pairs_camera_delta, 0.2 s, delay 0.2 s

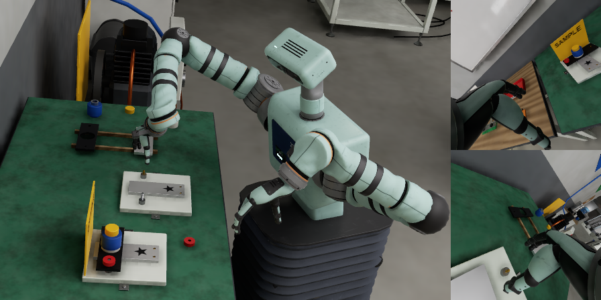R -242 10 1959, -12 86 49, -45 -49 75, 74, tips 13 -4 104, 18 83 105, 3 83 105. L 67 153 1414, -13 85 50, 91 -10 41, 81, tips 13 10 103, 18 -89 104, 3 -90 105. Base. Camera 1121, 13 -86 -50

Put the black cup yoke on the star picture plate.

R: position x=-65 y=-46 z=+56 rotation rx=+3.3 ry=-19.2 rz=-10.6 thumb thumb_x=+0 thumb_y=-1 thumb_z=+0 index index_x=+0 index_y=+0 index_z=+0 middle middle_x=+0 middle_y=+0 middle_z=+0 | L: position x=+0 y=+0 z=+0 rotation rx=-0.1 ry=+0.0 rz=+0.0
